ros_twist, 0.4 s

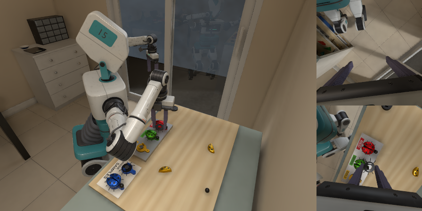R 223 -382 98, 0 0 -100, 79 -61 0, 42. L 440 201 89, 0 0 -100, 0 100 0, 128. Base. Camera -49 -956 672, 34 74 -58, 91 -42 -1

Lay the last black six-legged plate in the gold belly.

right_twist: {linear: {x: -0.173, y: -0.053, z: -0.008}, angular: {x: 0.00, y: -0.01, z: -0.52}}
right_gripper: {position: 0.032}
left_twist: {linear: {x: 0.000, y: 0.000, z: 0.000}, angular: {x: 0.00, y: 0.00, z: 0.00}}
left_gripper: {position: 0.128}
cmd_vel: {linear: {x: 0.000, y: 0.000}, angular: {z: 0.000}}
